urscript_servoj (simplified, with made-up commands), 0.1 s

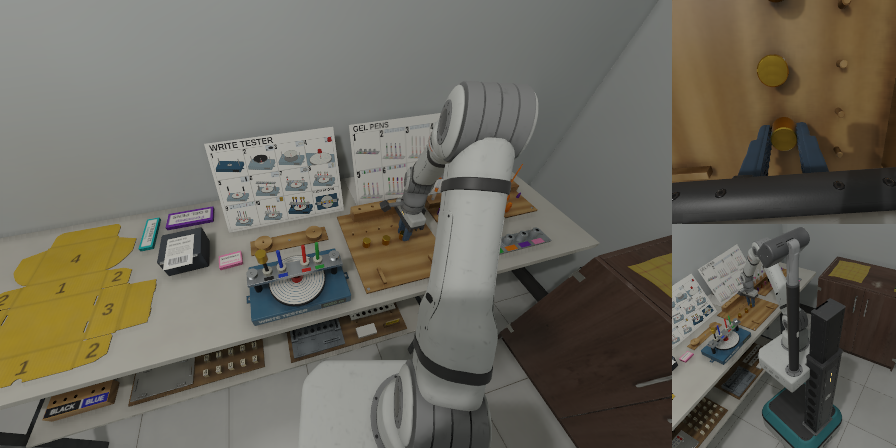R joints 9 37 108 0 36 66, 567 -81 880, 0 0 -100, 96 26 0, 25. Torso joints 514. Base. Camera 3 150 1544, 68 0 -74, 0 -100 0
servoj([0.1568, 0.6377, 1.8838, -0.0049, 0.6228, 1.1504])
rq_move(196)
set_torso([0.514])
set_base([0.000, 0.000, 0.0000])

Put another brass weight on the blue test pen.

servoj([0.1521, 0.6277, 1.8895, -0.0052, 0.6271, 1.1553])
rq_move(215)
set_base([0.000, 0.000, -0.0001])
